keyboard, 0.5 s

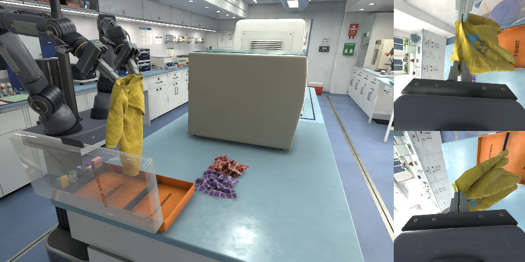R -274 120 831, 74 66 -13, -61 75 26, 2. L -230 121 941, 46 60 -65, -62 75 25, 7. Base. Camera 579, 1 34 94, 100 -2 0

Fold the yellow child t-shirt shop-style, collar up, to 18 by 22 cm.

R> d63 r19 w56 k2 l6 L> d63 r19 w56 k2 l5
